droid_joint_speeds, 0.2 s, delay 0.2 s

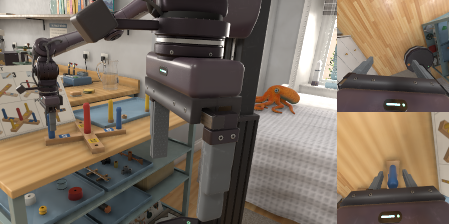R joints 49 34 -66 58 -69 -26 88, 527 -264 74, 0 0 -100, 24 -97 0, 54. L joints -13 107 -11 100 -63 12 103, 375 520 283, 0 1 -100, 0 -100 -1, 110. Torso joints 860. Base. Camera 487 731 419, -39 -87 -29, -92 39 6

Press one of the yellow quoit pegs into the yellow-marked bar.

[0.30, 0.60, -0.42, 1.04, -0.23, 0.35, 0.74, 0.51, 0.01, 0.00, -0.01, 0.01, 0.00, 0.00, 0.00, 0.00, -0.001, 0.000, 0.000, 0.00]
